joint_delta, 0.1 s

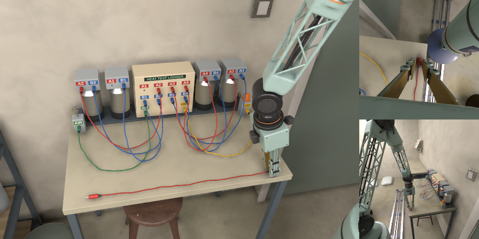R joints 47 24 142 -25 28 158, 252 -338 30, -28 1 -96, 3 100 0, 24. Torso joints 15. Base. Camera 772 299 847, -20 -75 -63, -97 22 4

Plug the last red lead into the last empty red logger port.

R501501503499493501500 B500500500
